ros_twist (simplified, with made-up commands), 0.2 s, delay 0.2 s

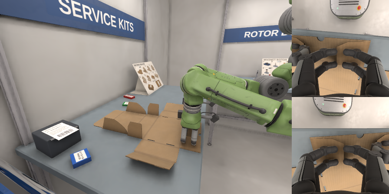R 433 -55 868, 0 20 -98, -2 98 20, 11, tips 18 -13 129, 18 14 131, -18 14 131, -18 -13 129. L 431 54 868, 1 -21 -98, -2 98 -21, 12, tips 19 13 129, 18 -15 131, -18 -15 131, -18 12 129. Base. Camera 400 555 1207, 39 -87 -31, -92 -40 -2

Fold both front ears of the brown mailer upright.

right_twist: {linear: {x: 0.008, y: -0.053, z: 0.197}, angular: {x: 0.00, y: 0.00, z: 0.00}}
right_gripper: {position: 0.014}
right_thumb: {thumb_x: 0.000, thumb_y: 0.000, thumb_z: 0.000}
right_index: {index_x: 0.000, index_y: 0.000, index_z: 0.000}
right_middle: {middle_x: 0.000, middle_y: 0.000, middle_z: 0.000}
right_ring: {ring_x: 0.000, ring_y: -0.007, ring_z: 0.000}
left_twist: {linear: {x: 0.007, y: 0.056, z: 0.198}, angular: {x: 0.00, y: 0.00, z: 0.00}}
left_gripper: {position: 0.014}
left_thumb: {thumb_x: 0.000, thumb_y: 0.000, thumb_z: 0.000}
left_index: {index_x: 0.000, index_y: 0.000, index_z: 0.000}
left_middle: {middle_x: 0.000, middle_y: 0.000, middle_z: 0.000}
left_ring: {ring_x: 0.000, ring_y: 0.000, ring_z: 0.000}
cmd_vel: {linear: {x: 0.000, y: 0.000}, angular: {z: 0.00}}
